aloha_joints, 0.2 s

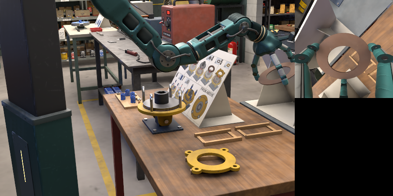R joints 26 35 82 11 -51 162, 658 -268 215, 40 -20 -90, -89 17 -43, 137, tips 0 -77 153, 66 38 154, -66 38 154. Torso joints 774. Base. Camera -491 -984 529, 59 75 -29, 78 -63 -4
[0.460, 0.604, 1.425, 0.199, -0.896, 2.828, 0.93, 0.000, -0.077, 0.153, 0.066, 0.038, 0.154, -0.066, 0.038, 0.154, 0.774, 0.000, 0.000, 0.000]

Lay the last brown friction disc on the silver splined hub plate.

[0.457, 0.569, 1.593, 0.214, -0.883, 2.824, 0.83, 0.000, -0.065, 0.156, 0.051, 0.030, 0.157, -0.051, 0.029, 0.157, 0.774, 0.000, 0.000, 0.000]
